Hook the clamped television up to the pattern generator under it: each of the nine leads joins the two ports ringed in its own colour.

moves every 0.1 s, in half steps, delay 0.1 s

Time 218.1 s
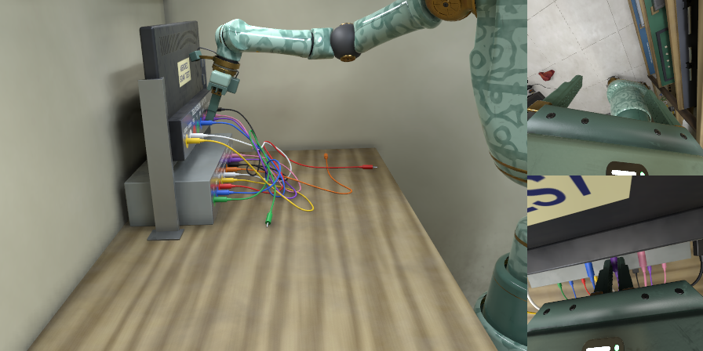C518 R466569584465593502506500600011e556525591 L630591378500600499423501564110e659564439

R494498501501500504512
R496498501
hold
hold
R504496499
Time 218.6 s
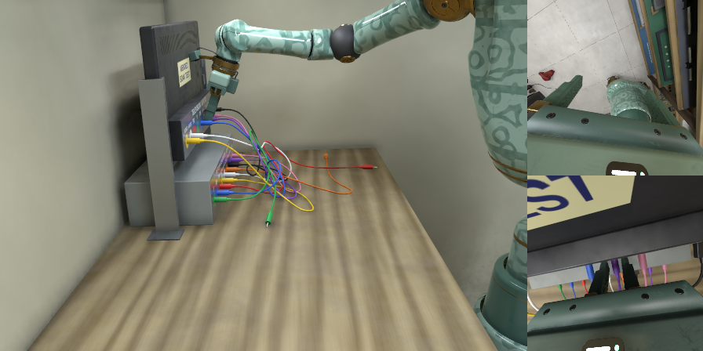C518 R465569584463593502506500600023e556525591 L630591378500600499423501564110e659564439

R513478496
R526456488
R545438468500496500500
R560436445500488498505
R568452422501472494500
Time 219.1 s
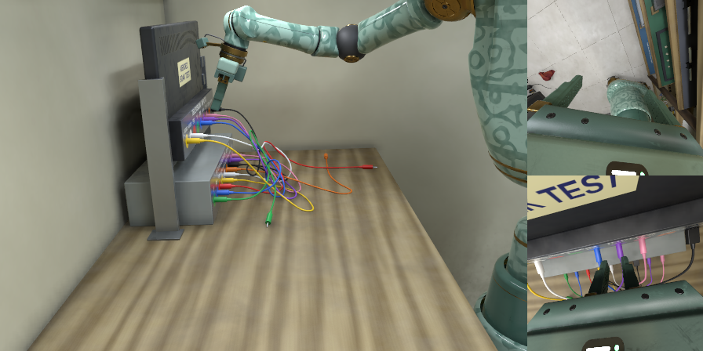C518 R472559580463593501504500600023e560525594 L630591378500600499423501564110e659564439

R571476403502460489500
R569500391502452488500
R565516388502446488500
R561528389504444485500
R557538389506442487500
